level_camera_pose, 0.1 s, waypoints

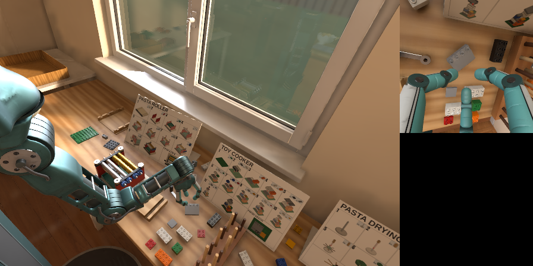R 34 815 531, 28 95 -11, 44 -23 -87, 32, tips 0 -24 152, 21 12 152, -21 12 152. Base. Camera 918, 6 64 76, 99 -10 0
R509704383528595489544477413032t500500500i500500500m500500500 B500500500

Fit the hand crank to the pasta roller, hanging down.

R500702391505600494479495402032t500501500i501500500
